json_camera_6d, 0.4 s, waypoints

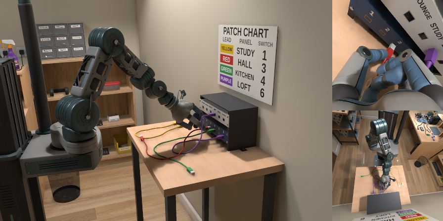R 150 68 1294, 74 58 35, 27 22 -94, 7, tips 0 -13 158, -14 0 130, 0 14 160, 23 0 97. Base. Camera 1372, -4 -95 -30
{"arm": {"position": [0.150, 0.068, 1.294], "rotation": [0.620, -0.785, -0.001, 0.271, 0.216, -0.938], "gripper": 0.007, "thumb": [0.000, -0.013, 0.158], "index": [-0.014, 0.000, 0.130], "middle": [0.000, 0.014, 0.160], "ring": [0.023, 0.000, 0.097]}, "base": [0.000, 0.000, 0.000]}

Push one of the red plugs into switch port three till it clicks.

{"arm": {"position": [0.154, 0.068, 1.294], "rotation": [0.620, -0.785, 0.000, 0.272, 0.215, -0.938], "gripper": 0.000, "thumb": [0.000, -0.001, 0.153], "index": [-0.018, 0.000, 0.127], "middle": [0.000, -0.003, 0.151], "ring": [0.024, 0.000, 0.098]}, "base": [0.000, 0.000, 0.000]}
